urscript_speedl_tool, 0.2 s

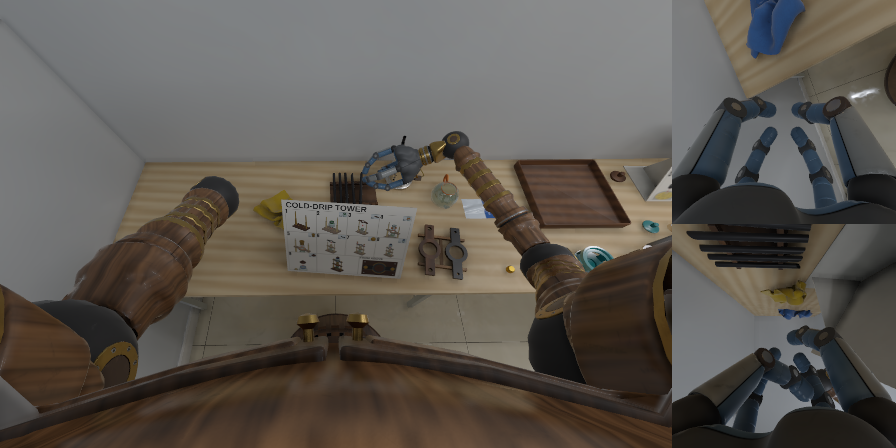R 117 738 559, -87 49 -5, -30 -61 -73, 0, tips 0 34 121, 20 0 179, 0 34 179, -20 0 179. L -615 739 93, -32 87 36, 92 19 35, 38, tips 0 29 179, 29 0 179, 0 -29 179, -29 0 179. Base. Camera 951, 0 89 45, 100 0 0

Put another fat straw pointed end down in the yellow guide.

speedl(in_tool([0.115, -0.005, 0.131, 0.36, 0.62, -0.96]), a=5) # right
rq_move(255) # right
set_thumb([0.000, 0.000, 0.000]) # right
set_index([0.000, 0.000, 0.000]) # right
set_middle([0.000, 0.000, 0.000]) # right
set_ring([0.000, 0.000, 0.000]) # right
speedl(in_tool([0.000, -0.001, 0.002, 0.00, 0.00, 0.00]), a=5) # left
rq_move(206) # left
set_thumb([0.000, 0.000, 0.000]) # left
set_index([0.000, 0.000, 0.000]) # left
set_middle([0.000, 0.000, 0.000]) # left
set_ring([0.000, 0.000, 0.000]) # left
set_base([0.000, 0.000, 0.00])
